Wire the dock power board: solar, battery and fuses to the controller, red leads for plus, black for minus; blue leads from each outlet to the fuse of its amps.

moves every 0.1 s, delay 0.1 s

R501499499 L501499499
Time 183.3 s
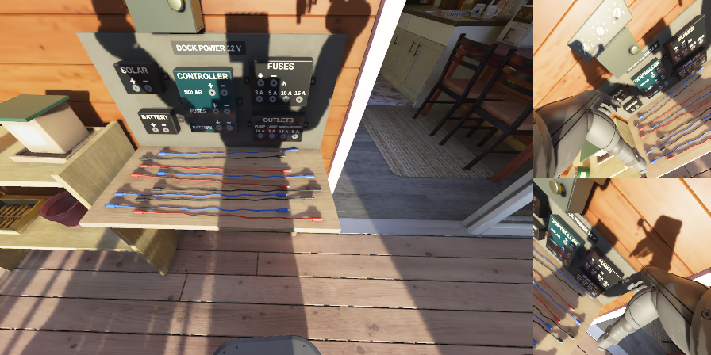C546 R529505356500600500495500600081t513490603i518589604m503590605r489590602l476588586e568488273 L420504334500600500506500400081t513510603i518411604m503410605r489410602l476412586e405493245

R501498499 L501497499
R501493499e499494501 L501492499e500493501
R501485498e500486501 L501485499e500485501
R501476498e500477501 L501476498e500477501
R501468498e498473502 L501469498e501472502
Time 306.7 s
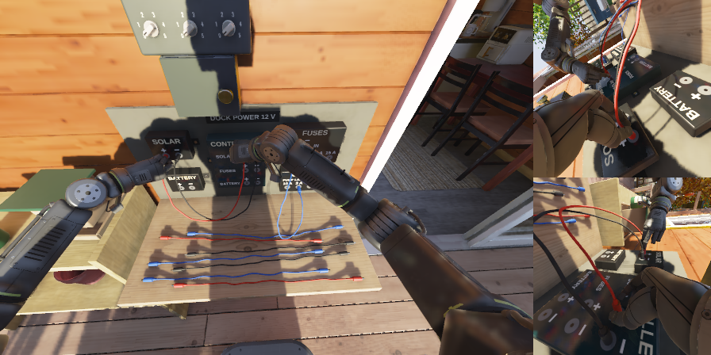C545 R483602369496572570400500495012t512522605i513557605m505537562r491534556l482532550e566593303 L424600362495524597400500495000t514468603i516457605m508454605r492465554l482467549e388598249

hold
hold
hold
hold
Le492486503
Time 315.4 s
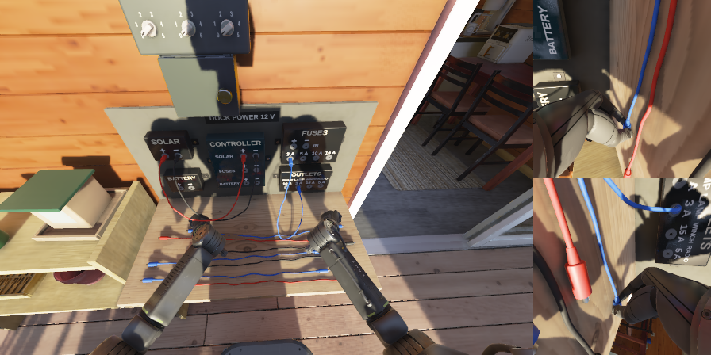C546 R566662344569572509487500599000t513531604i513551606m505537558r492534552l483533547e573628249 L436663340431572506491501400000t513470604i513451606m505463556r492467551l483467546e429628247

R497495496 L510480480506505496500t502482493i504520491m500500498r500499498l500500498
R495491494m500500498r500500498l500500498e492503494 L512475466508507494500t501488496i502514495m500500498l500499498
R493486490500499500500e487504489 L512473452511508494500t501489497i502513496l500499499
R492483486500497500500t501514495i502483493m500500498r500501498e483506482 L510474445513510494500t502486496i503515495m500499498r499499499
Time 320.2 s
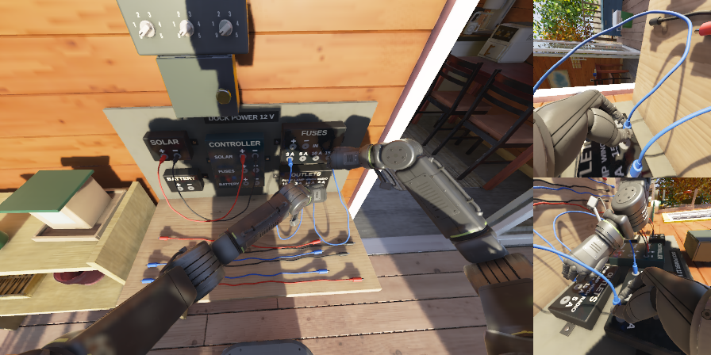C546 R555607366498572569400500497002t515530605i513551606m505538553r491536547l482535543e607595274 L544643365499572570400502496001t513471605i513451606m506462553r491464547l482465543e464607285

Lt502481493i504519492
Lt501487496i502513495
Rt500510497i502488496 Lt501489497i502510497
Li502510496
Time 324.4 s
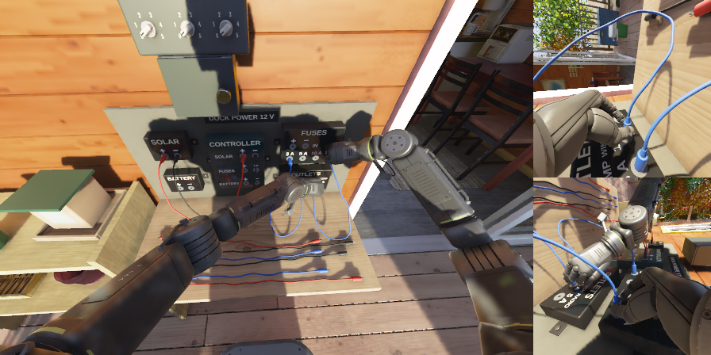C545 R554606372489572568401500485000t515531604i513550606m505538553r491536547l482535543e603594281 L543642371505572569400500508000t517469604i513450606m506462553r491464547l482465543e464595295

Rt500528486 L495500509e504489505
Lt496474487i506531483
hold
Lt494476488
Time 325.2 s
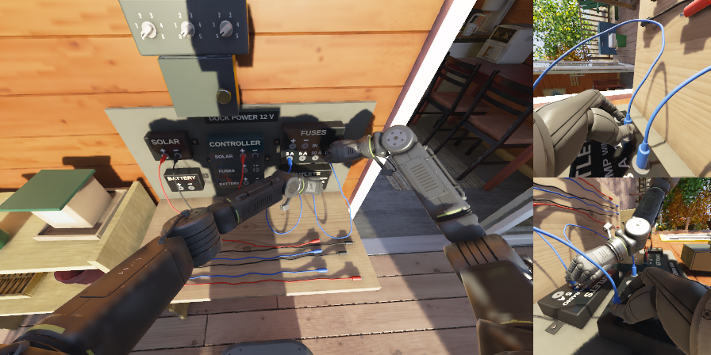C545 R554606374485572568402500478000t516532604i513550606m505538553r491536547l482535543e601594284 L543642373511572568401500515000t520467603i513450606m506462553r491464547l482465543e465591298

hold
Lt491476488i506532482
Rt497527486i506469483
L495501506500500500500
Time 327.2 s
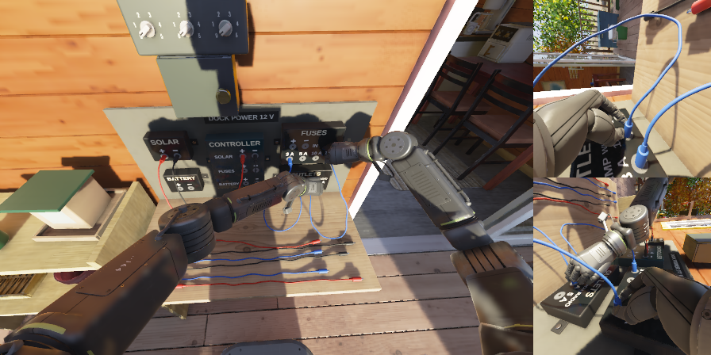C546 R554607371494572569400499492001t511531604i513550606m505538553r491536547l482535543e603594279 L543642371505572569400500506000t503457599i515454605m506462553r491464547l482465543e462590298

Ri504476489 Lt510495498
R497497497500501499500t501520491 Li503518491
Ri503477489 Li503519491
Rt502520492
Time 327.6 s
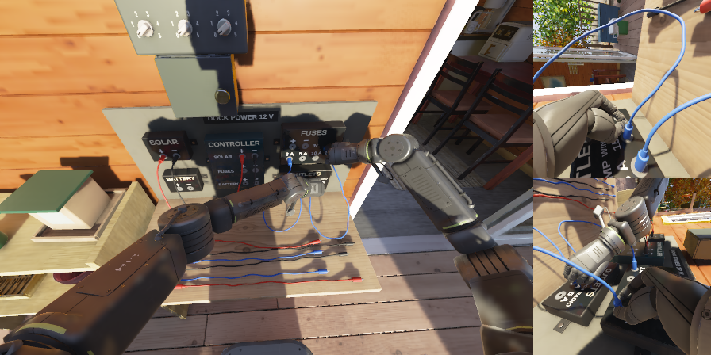C546 R554606371496572570400500495001t509530604i514549606m505538553r491536547l482535543e603595277 L543642370502572569400500503000t507454598i514455605m506462553r491464547l482465543e461590297

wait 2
R498498498t503521492i503478490 L498498497500500500500i504519491
Lt506496498
hold
Lt506496497i505517492
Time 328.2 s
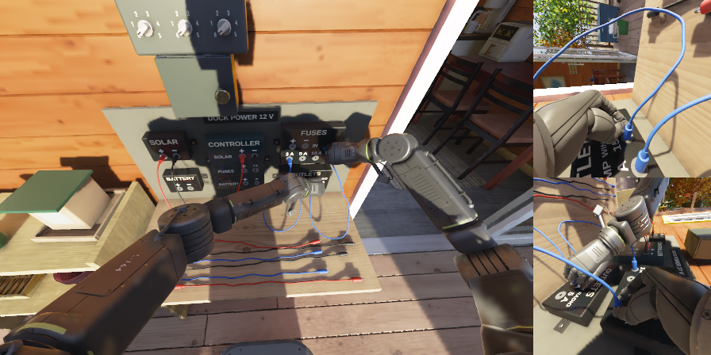C546 R554606371497572569400500495001t509530604i514549606m505538553r491536547l482535543e603594277 L543642369503572569400501503000t507455598i514456605m506462552r491464547l482465543e461590297

Rt504522491
Rt502512496i502488495 L497499498t506498498i504514494
R499499498t500501500i500499500 L498499499t505507502i503504499m500501504r500501503l500500501
Rt500499500i500501500 L499497496t504519504i501490502m500501507l501502505
R500499498t500499500i500501500 L499492491t504523504i501484503m500501505r500501505l501502506
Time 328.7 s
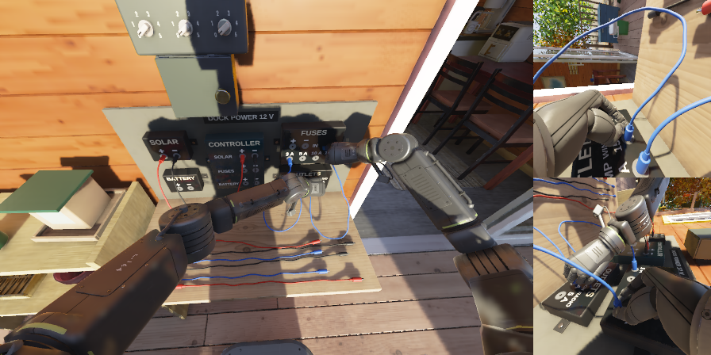C546 R554606371497572569400500495002t510529605i513550606m505538553r491536547l482535543e604594278 L544642370503572569400501503000t507457598i514457605m506462553r491465548l482465543e462590297

R500497496t500499500i500502500 L498488481t503521504m500500505
R500494493t500498500i500502500 L495484466t504516504i499493501m500500504l500500503e470509500
R500489487500501500500t501493499i499506499m500500502r500500501l500500501 L491482450t501505502i499499499r500500502e460514497
R500485480500504500500t502495499m500499506r500498505l501498505 L485482438t501499501l500500501
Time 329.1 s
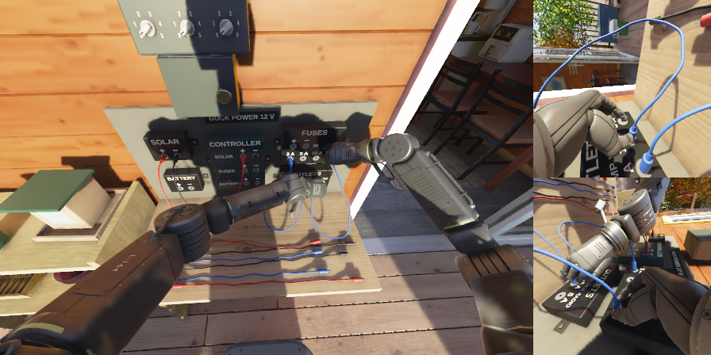C546 R554606370497572569400500495006t509527605i513552606m505538553r491536547l482535543e605594277 L544639366502572569400500503015t511480602i515442608m506463561r492466553l482467549e459591298

R500483473500507500500t502497500m500499504r500499504l500499503 L480484431t500497500i499501499r500500502
R499484468500511500500t502499500i500501500m500499505r500499506l501498503 L477486427t500498500
R498487464500514500500m500500504l500499503 L474488427
R496492462500516500500t501500500m500500504r500499504l501499503 L469491429t500499501i499501499r500501501
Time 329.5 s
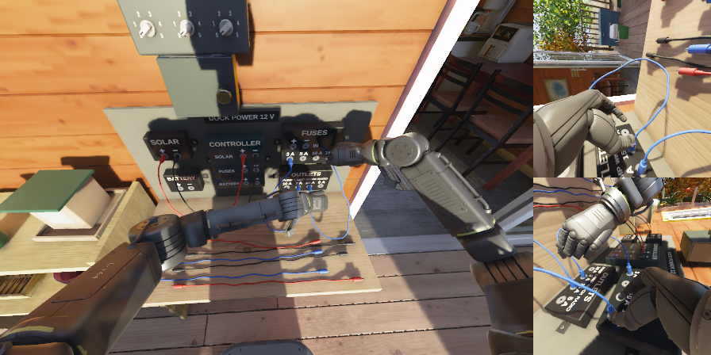C546 R555601362502572569400500503013t512522604i513557605m505537558r491534553l482533547e611592271 L538634344502572569400500503014t512479603i513443606m506463562r492466555l482467550e441599293

R494499461500516500500m500500502r500500502l500500502 L462493433500499500500
R492507462500517500500m500500502 L453497439500496500500
R491515464500517500500l500500501 L445500447500492500500
R490521467500517500500 L439504455500486500500e453516464
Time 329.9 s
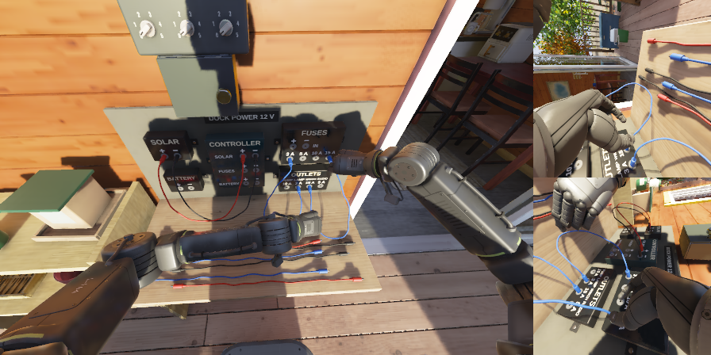C546 R554601353513572568402500518012t512522604i513557605m505536561r491534555l482533549e614592265 L529632327502572570400501502013t512479604i513444605m506463562r492467556l482467550e431604288

R490524469500517500500 L434507464500481500500e454514461
R490527471500517500500 L431510472500477500500e455511459
R490529473500517500500 L428512480500475501500
R490530474500517500500 L426513486499474501500
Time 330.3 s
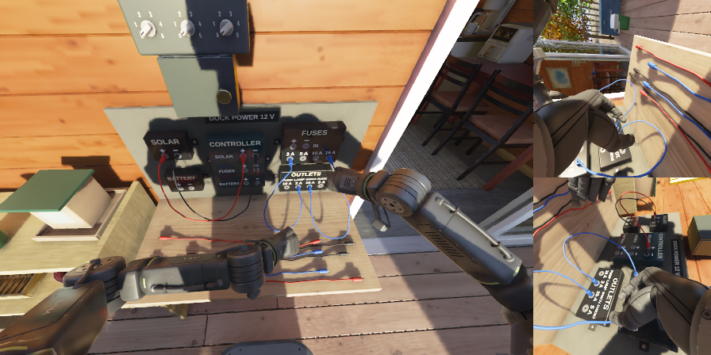C546 R552608343525572565406500535012t512522604i513557605m505537562r491534555l482532550e613597259 L510634315491572569401501486012t512478604i513444605m506463562r492467556l482467550e417608277

R489531476500518500500 L425514490500474501500
R489532478500518500500 L425515494500474501500
R489534480500518500500 L425516497500473501500
R488535483500517500500 L425516500500473501500e464485466
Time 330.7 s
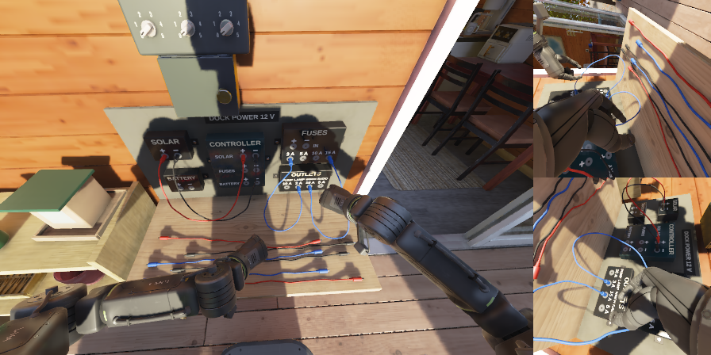C546 R549617336536572559414500552012t512522604i513557605m505537562r491534555l482532550e608607253 L488638312473572564408501461012t512478604i513444605m506463562r492467556l482467550e404608264

R488536486501517500500 L425516502500473501500e466481470
R488537490500517499500 L425516504500474501500
R488538492500517499500 L425516507500474501500
R489539494500517500500 L426516511500474501500
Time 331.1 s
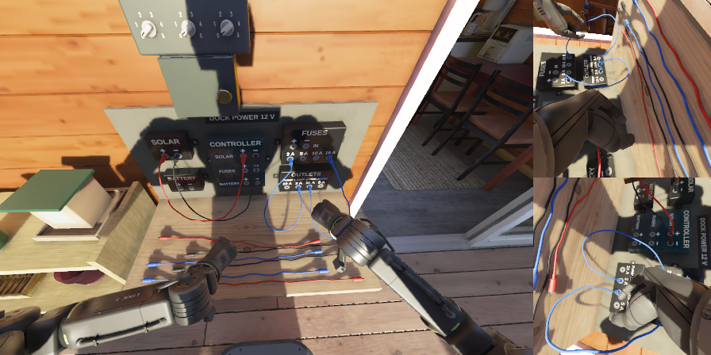C546 R546630331547572551427500568012t512522604i513557605m505537562r491534555l482532550e595619246 L462643312455572552424500435012t512478604i513444605m506463562r492467556l482467550e391602252

R491538495500517500500 L427517516500474501500
R493538496500518500500e460522482 L429516522501474501500
R494535496500517500500e455522480 L433516528501474501500
R495533497500517499500e450521478 L437514534501474500500
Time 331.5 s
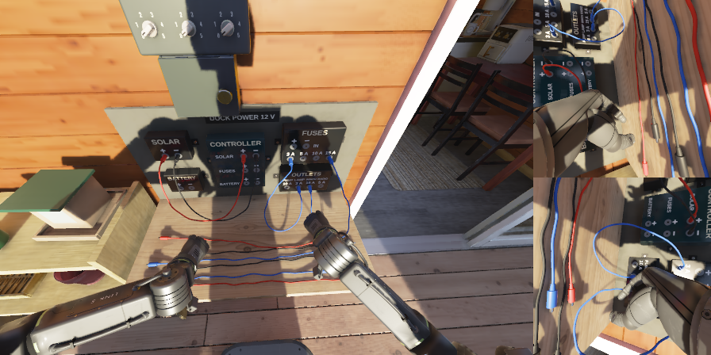C546 R544642330555572541440500580012t512522604i513557605m505537562r491534555l482532550e584625241 L440649317442572538445500417012t512478604i513444605m506463562r492467556l482467550e386597248

R496529498501517499500e448518478 L444513536500474500500
R497525498500517499500e450514482 L450511535500474500500
R498521499500517500500 L459510531500475500500
R498517499500517500500 L467508526500475501500
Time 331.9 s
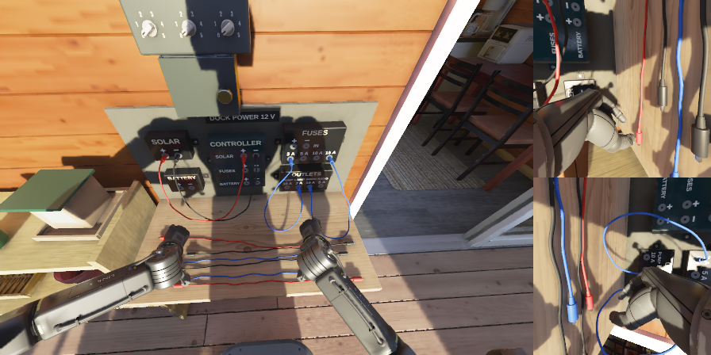C546 R543650329562572532454500589012t512522604i513557605m505537562r491534555l482532550e572630237 L424653326435572524466500406012t512478604i513444605m506463562r492467556l482467550e387597250

R499513499500516500500 L482504524501478500500e522522513
R499508500501514500500 L491501519501481500500e536543495
R500505500501510500500 L492502508500485500500e542551479
R500502499500506500500 L492502500e534542476
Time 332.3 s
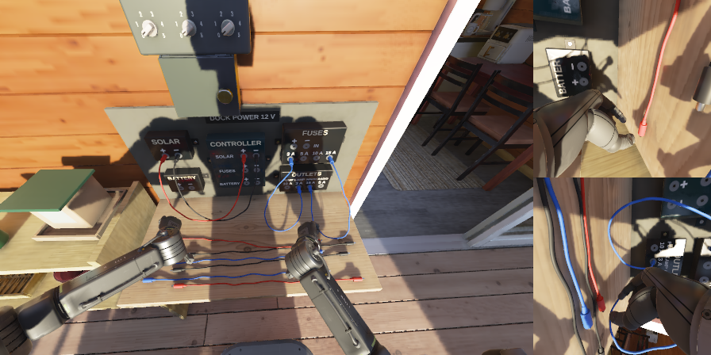C546 R543655329567572520471500596012t512522604i513557605m505537562r491534555l482532550e561631236 L416654334431572507491501400012t512478604i513444605m506463562r492467556l482467550e396607252

R501500499500503500500 L492502495499494501500
hold
hold
hold
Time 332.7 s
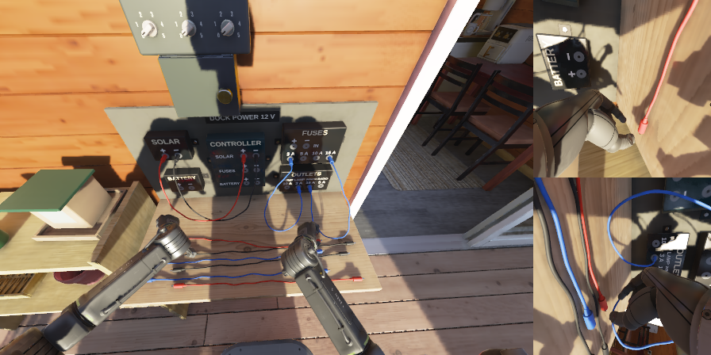C546 R543655329567572518474500597012t512522604i513557605m505537562r491534555l482532550e560632236 L413655334431572501498500400012t512478604i513444605m506463562r492467556l482467550e401613248

L501500499
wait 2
R502500499 L502500499
L503500500
R502500500
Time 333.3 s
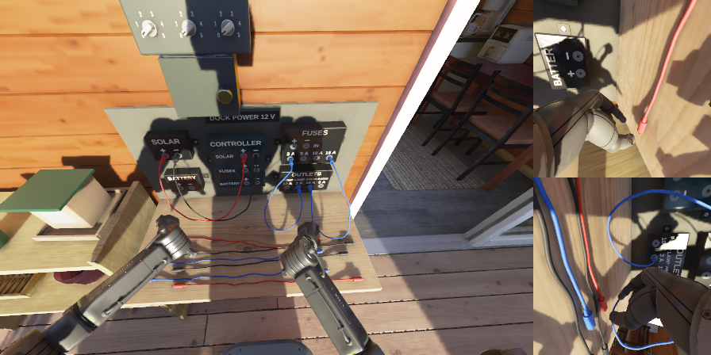C546 R543655329567572518475500597012t512522604i513557605m505537562r491534555l482532550e560632236 L413655333430572501498500400012t512478604i513444605m506463562r492467556l482467550e401613248

hold
L501499499
hold
hold
R500506500 L500503499
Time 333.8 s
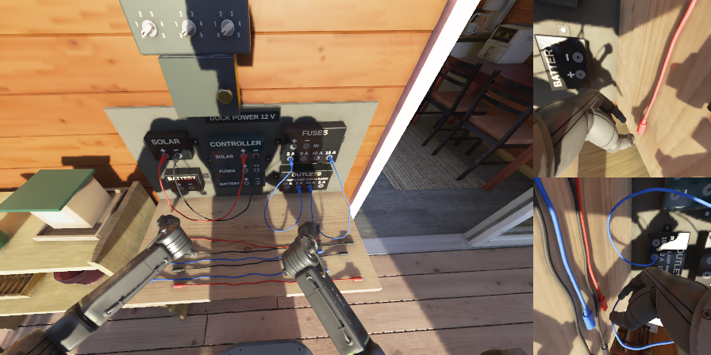C546 R543655329567572518475500597012t512522604i513557605m505537562r491534555l482532550e560632236 L414655334430572501498500400012t512478604i513444605m506463562r492467556l482467550e402614248

R500512500t501506499i501494499m500500499 L500507498
R500516501t501502500i500498500m499500500 L499510498
R500516501t500505499i500495499 L499511497
R499512502t501511497i501489497m500500498r500500498l501501498 L500511498501501500500
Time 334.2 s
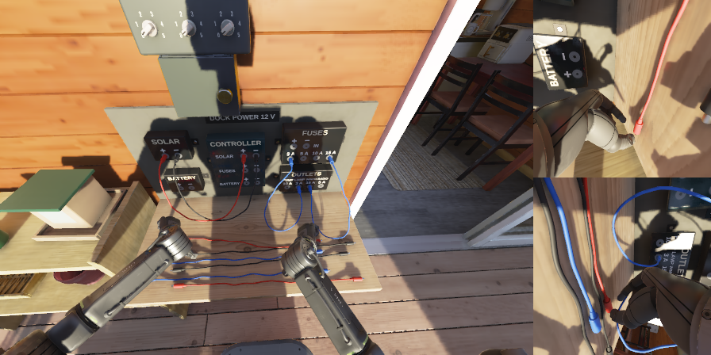C546 R543658329567572518475500597008t513525604i513554605m505536562r491534555l482532550e560632236 L414658333430572501499500400012t512478604i513444605m506463562r492467556l482467550e402614248

R499509503t500501500i500498500m501500500r501500500l501500500 L500509498
R498505505t500496501i499505501m500500501r500500501 L501508499
R499504506t500492502l500500501 L500507499
R500504505t500494502 L500507499
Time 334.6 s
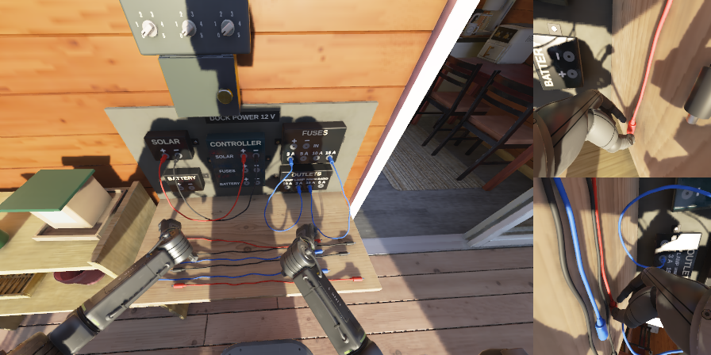C546 R542661330567572518475500597006t512526604i513552605m505536562r492534555l482532550e559632237 L413661333431572502498500400012t512478604i513444605m506463562r492467556l482467550e402614247

R501505503t501497501 L500506500
Rt501500500
L501501499
Rt502502500
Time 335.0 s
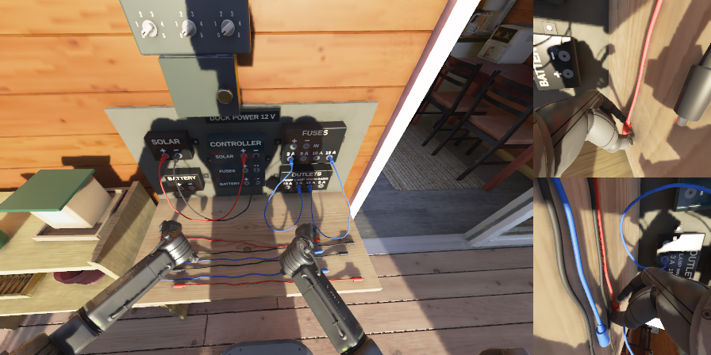C546 R542662331567572518475500597011t511522605i513555605m505537563r491534556l482533550e559632238 L413663333431572502498501400012t512478604i513444605m506463562r492467556l482467550e403615247

R501501500
Rt503503500
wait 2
Rt504504499
hold
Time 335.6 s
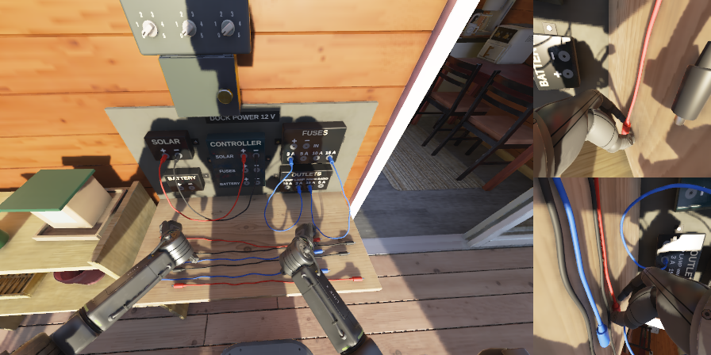C546 R542662332567572517475500597011t511522605i513555605m505537563r491534556l482533550e559632238 L413663333431572502498501400012t512478604i513444605m506463562r492467556l482467550e403615247

Rt505505499 L500499500
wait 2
R502501500t503502500i500496501 Lt500495500i500505500
R502502500t502502500 L500500500
Ri501495500 Li500506500
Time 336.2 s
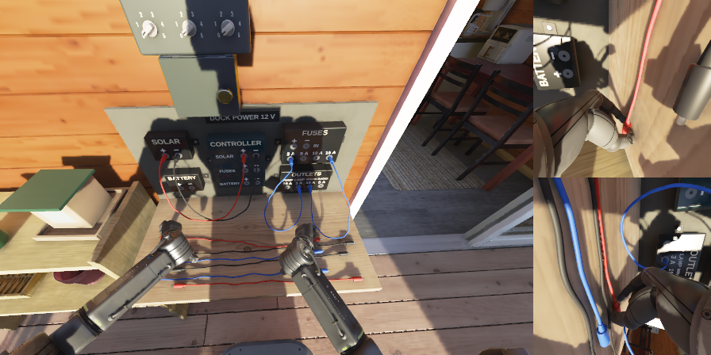C546 R542662332567572517475500597010t511522605i513553606m505537563r491534556l482533550e559632238 L413663333431572502498500400007t512475604i513447606m506463562r492467556l482467550e403615247

Rt502502500i501492500 Lt501496500i501506500
Lt501496500i501506500
Ri501491499 Lt500496500i501507499
Ri502489497 Lt501494498i502509497r500500499
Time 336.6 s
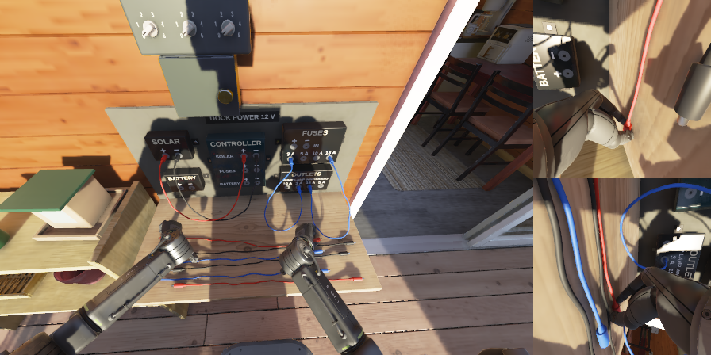C546 R542662332567572518475500597009t511522605i513549607m505537563r491534556l482533550e559632239 L413663333431572502498501400004t513473605i513450606m506463562r492467556l482467550e403615247

Rt502506499r500500499 Lt501486495i503516493m500500497r500500498l500500498
Rt503513497i503487495m500500498r500500498l500500499 Lt502479491i504522489r500500497
Rt504520494i504481491m500500497r500500497l501500498 Lt502480492i504521490l501500498
Rt504523492i504477489 Lt503480492i504521490m500500497r500500498l501499498
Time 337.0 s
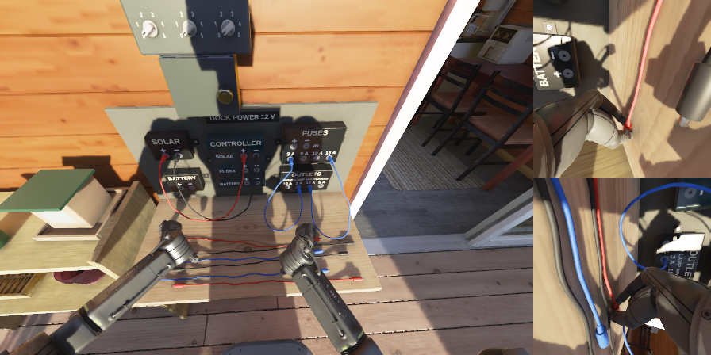C546 R542662332568571518475500597004t511524604i515544606m505537561r491534555l482533549e559632239 L413663333430572502498501400001t512471604i514452606m506463560r492467553l482467548e403615247

Rm500500497r500500498l501500498 Lr500500498
Rr500500498l501500498 L500499499m500500497r500500498l500500498
R500499498500497501500m501500497r500500498 L501498499500503500500
R498494496501493503500r500500498l500500498 L502495499500508500500m500500498r500500498l500500498
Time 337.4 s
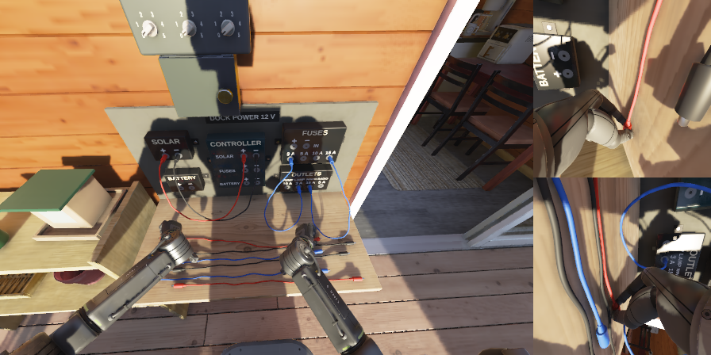C546 R542662332567572518474500597003t510525604i514544606m505537558r492534552l483533547e559632238 L413663333431572502497501400001t513471604i513452605m506463556r492467551l482467546e403615247

R494483490503487504500 L505489499500514500500t502486495i503515494m500500498r500500498
R490471483504482505500t504518494i504481491m500500497r500500498l500500498 L507482499500520500500t501491497i502510497m500500498r500500498l500499498
R486460479505479506500t503512497i502487495r500501498 L505476500500523500500m500500498r500499498
R480452480505478507500t504514496i503485494r500501498l500501498 L501471503500525500500
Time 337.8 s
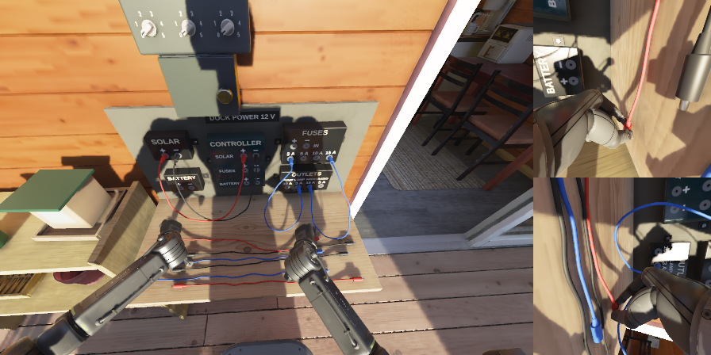C546 R540657329562574528462496592003t510524604i514543606m506537555r492534550l482533545e563631235 L414659333431572512483500401002t513472604i514451606m506463554r492467549l482466544e399612245

R471451487505477507500t503517495i503483493m500501498r500501498 L496469507500526500500m500499499l500499499
R460454494504477507500t504519494i504482492 L491468510500526500500t501488496i501513495r500499499
R449464500505477506500t504522492i504480490r500501499l500501500 L488468512500526500500t502486496i502515494
R440475501505477506500t504523492l500501500 L487469514500526500500t502484495i503517493r500499499
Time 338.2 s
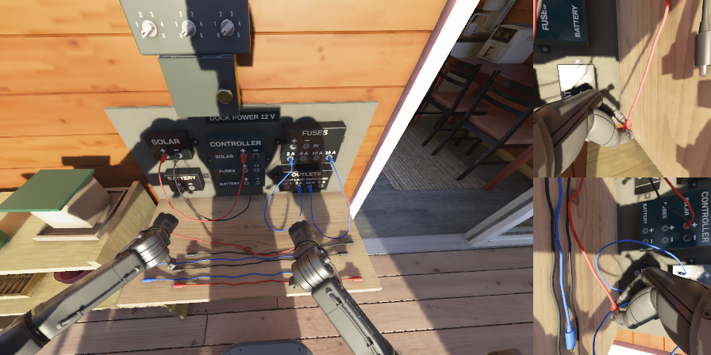C546 R528642326546576547440488579004t511523605i514542605m506538553r492535548l482534543e570630234 L413649337438572532455500411003t513472604i513452606m506462553r492465547l482465543e387600243

R435487503505476507500i504480490 L489470516500526500500t502482493i503519492r499499500
R433495504505476507500e490501525 L493472518500526500500t503480492i503521491
R434499511505476507500 L500476520500526500500t503480492i500522490
R437500520505477507500 L508480523500526499500t505480492
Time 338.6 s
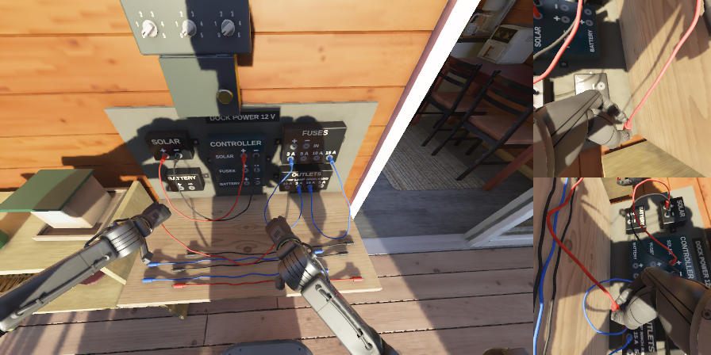C546 R508639328528575560424480561004t510524604i514543605m506538553r492536547l482535543e567631241 L411641343449572547432499427002t511471604i514452606m506462553r491464547l482465543e380588244

R446498533505477507500 L515485524500526499500
R455495545505476508500 L519489524500526499500
R465492554504476508500 L522492523501526499500
R474489559504476508500 L523494523501526500500
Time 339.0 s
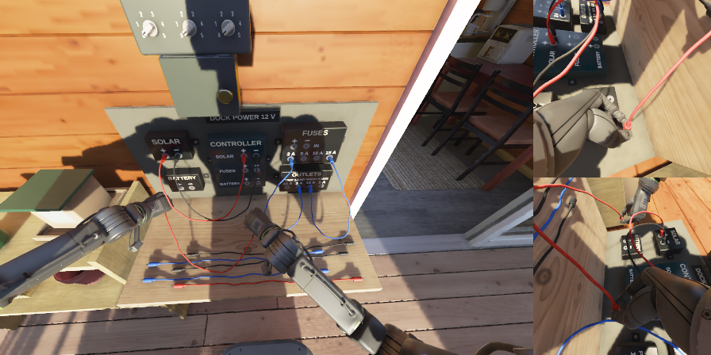C546 R492638340507573568413472540004t510524604i514543605m506538552r492536547l482535543e566628256 L416638350464572559415500448002t512471604i515452606m506462553r491464547l482465543e380583250

R482488557504476507500t505523492i505478489 L521496521501525500500t506480492i503521490
R487488553505477507500 L516498520500524500500
R492490544505477508500 L509499517500524500500
R496493537505478508500 L504499515500524500500
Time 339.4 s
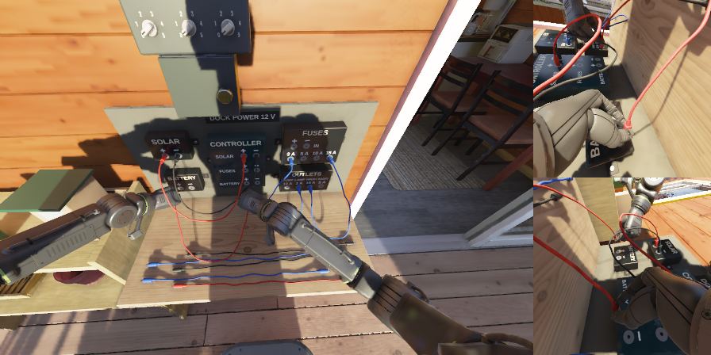C546 R485636354488570570408465519004t510524604i514543605m506538552r492536547l482535543e570621272 L421638356478572565405500469002t515472604i513452606m506462553r491464547l482465543e380578257

R499496527504480507500 L502499511501522499500
R504499520503485505500 L502498507501519499500t500479491i504520491
R507500514502491504500 L503498504502513498500
L502498501501508499500t499482493i503518492
